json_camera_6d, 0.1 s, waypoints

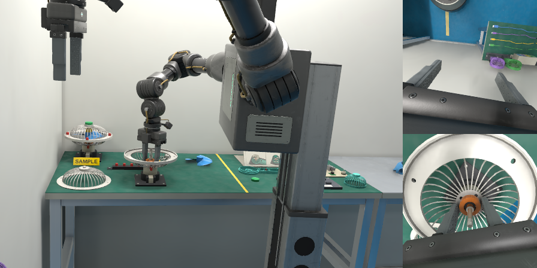R -202 102 1660, -7 97 22, 85 18 -50, 47. L -254 -120 791, -7 97 22, 6 22 -97, 110. Base. Camera 1368, 7 -97 -22
{"right": {"position": [-0.202, 0.102, 1.660], "rotation": [0.524, -0.148, 0.838, 0.848, 0.175, -0.500], "gripper": 0.047}, "left": {"position": [-0.254, -0.120, 0.791], "rotation": [0.995, 0.056, 0.078, 0.064, 0.225, -0.972], "gripper": 0.110}, "base": [0.000, 0.000, 0.000]}

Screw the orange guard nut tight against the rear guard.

{"right": {"position": [-0.202, 0.101, 1.660], "rotation": [-0.014, -0.219, 0.976, 0.997, 0.067, 0.030], "gripper": 0.047}, "left": {"position": [-0.253, -0.120, 0.791], "rotation": [0.995, 0.056, 0.078, 0.064, 0.225, -0.972], "gripper": 0.110}, "base": [0.001, 0.000, -0.001]}
